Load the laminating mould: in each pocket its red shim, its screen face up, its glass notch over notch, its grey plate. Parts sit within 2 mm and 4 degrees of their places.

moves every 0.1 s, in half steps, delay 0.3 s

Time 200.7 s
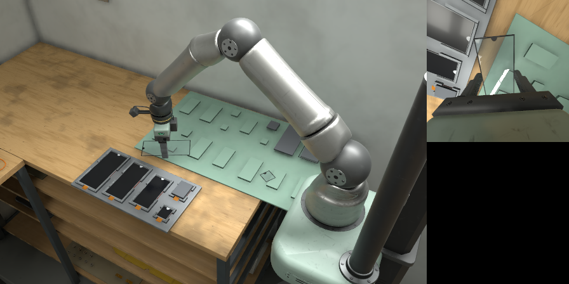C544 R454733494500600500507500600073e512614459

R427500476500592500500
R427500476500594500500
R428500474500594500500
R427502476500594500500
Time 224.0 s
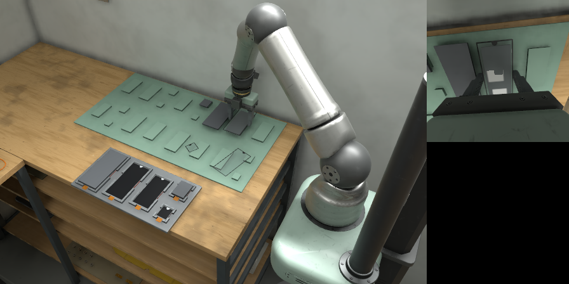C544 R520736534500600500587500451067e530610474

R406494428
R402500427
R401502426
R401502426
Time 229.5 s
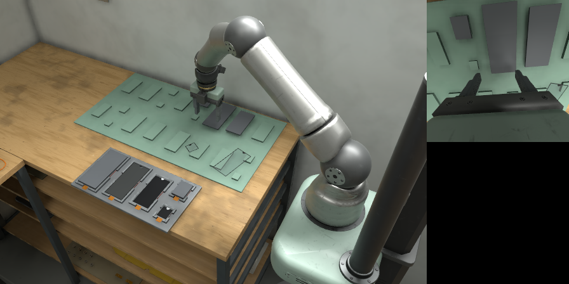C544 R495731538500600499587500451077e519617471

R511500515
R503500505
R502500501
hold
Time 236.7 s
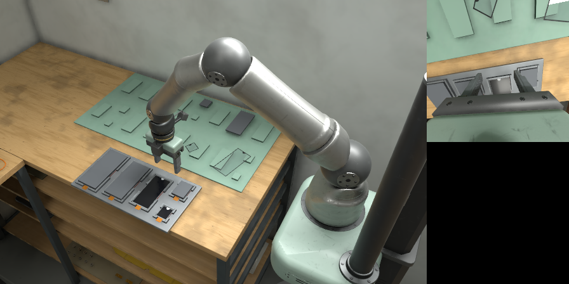C544 R463732473500600501582501442071e506607429

R615498527500510497500
R609498528498510499500
R589498524500508500500
R567500516500506500500
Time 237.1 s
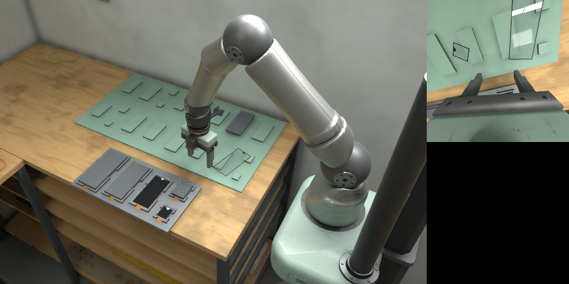C544 R489732480500600501576501435071e517599436

R539500509
R519500505
R506500502
R503500500
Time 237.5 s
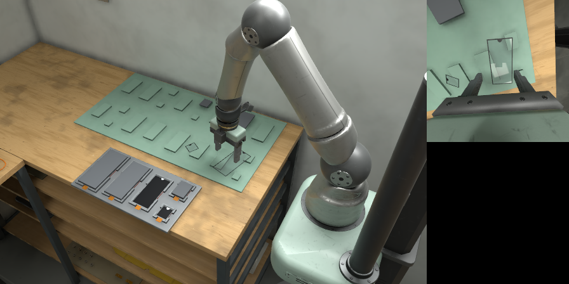C544 R509731485500600500572500431071e526594443

hold
hold
R500518500500502500500
R500536500
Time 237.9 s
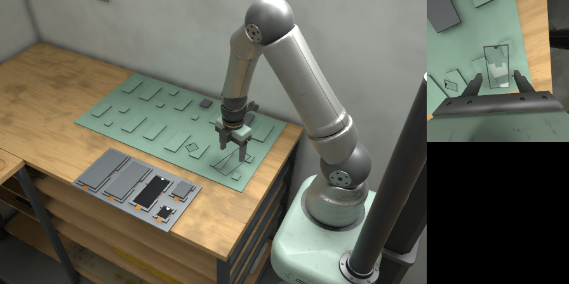C544 R512731485500600500572500431071e527594444

R500538500
R500530500
R500520500
R500512500
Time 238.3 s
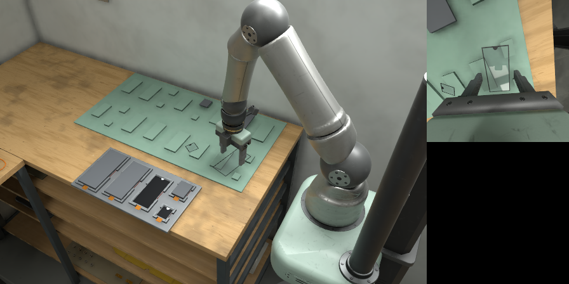C544 R512737485500600500571500430071e525596446

hold
hold
hold
R500500500498500499490
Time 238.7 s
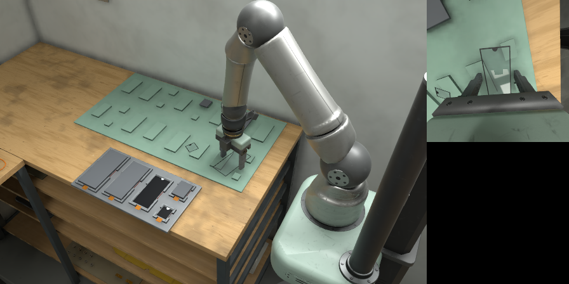C544 R512740485500600500571500430071e523599450

hold
hold
hold
hold
hold
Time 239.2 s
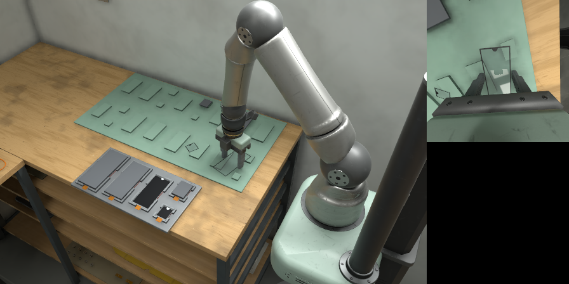C544 R512740485500600500571500430061e523599450

hold
R497502503500498500500
R488502511
R478502521
R471502525
R470502527
R477502522
R486502514
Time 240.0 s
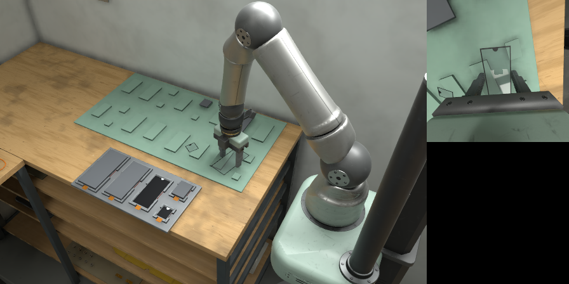C544 R510740487500600500572500430061e522600450

R495500506
R497498503502502501500
hold
R500500500500502500506
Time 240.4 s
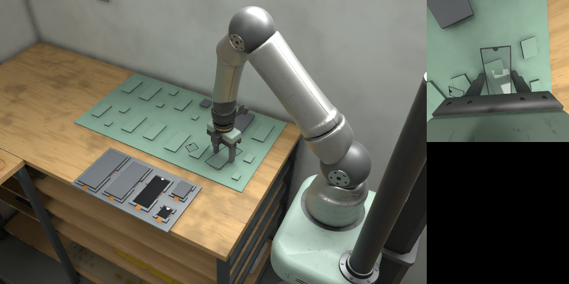C544 R505741492500600499572499431061e519603451

hold
hold
hold
R500498500
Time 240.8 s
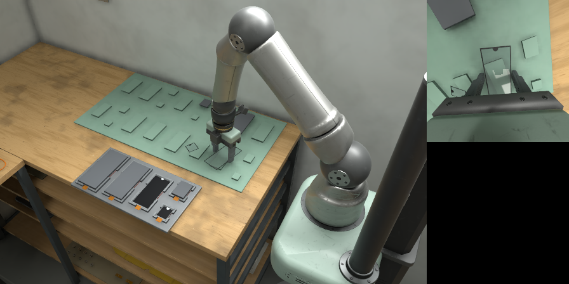C544 R504740492500600500571500430061e519603451

R500488500
R501476498
R501468498500500500503
R500466500
R500476500
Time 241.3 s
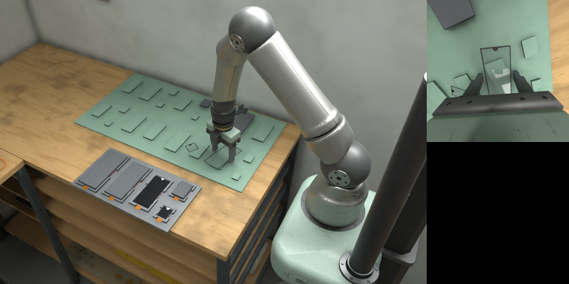C544 R504739492500600500571500430067e519602450

R498486499
hold
hold
hold
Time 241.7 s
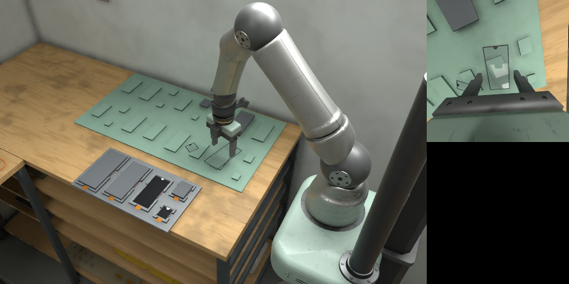C544 R505733492500600500571500430070e522598446

R499518502
R499534502
R500536503
R500528500
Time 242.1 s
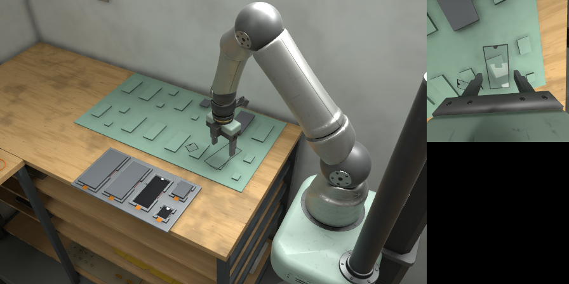C544 R504732492500600500571500430070e522598445

R500520500
R498512499
R501506498
hold
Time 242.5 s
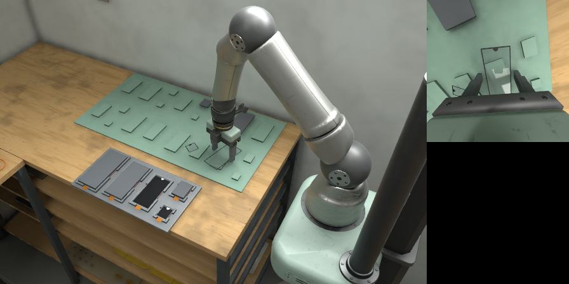C544 R504740492500600500571500430070e519603450

hold
R500500500500500500486
hold
hold
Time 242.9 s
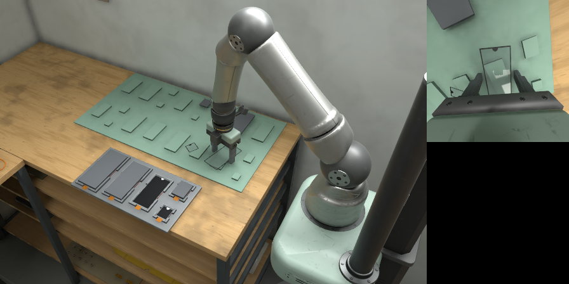C544 R504741492500600500571500430070e519603451

hold
hold
R500500500500500500496
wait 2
R497484500
R491468495
R469462477500498500500
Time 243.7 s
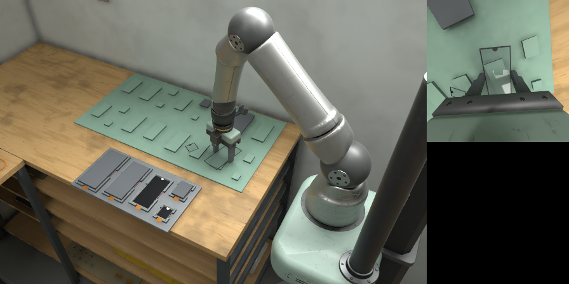C544 R504741492500600500571500430059e519603451

R441464459500494500500
R419478444500490500500
R410492436500488500500
R404500434500486500500
